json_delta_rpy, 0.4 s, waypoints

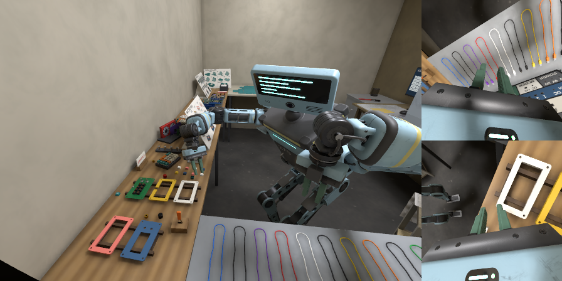R 626 -80 71, -4 45 -89, 100 10 0, 23. L 433 383 252, -1 0 -100, -34 94 0, 26. Base. Camera 855 658 645, -33 -82 -46, -93 38 -1

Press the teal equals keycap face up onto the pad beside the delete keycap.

{"right": {"position": {"x": -6.7, "y": -10.9, "z": -6.5}, "rotation": {"roll": 8.9, "pitch": 0.7, "yaw": -34.7}}, "left": {"position": {"x": -0.5, "y": 0.1, "z": 0.3}, "rotation": {"roll": 0.1, "pitch": 0.1, "yaw": 0.6}}, "base": {"forward": -0.4, "left": 0.5, "turn_left": 0.0}}
